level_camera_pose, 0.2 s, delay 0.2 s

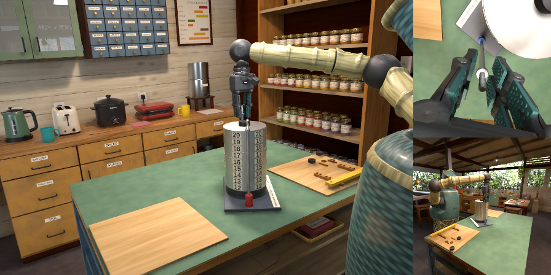R 126 239 1170, 0 100 0, -93 -1 -36, 24. Camera 529, -2 27 96, 100 6 0
R531560542500600500407499464024

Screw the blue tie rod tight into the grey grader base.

R531560543500600500407499464000
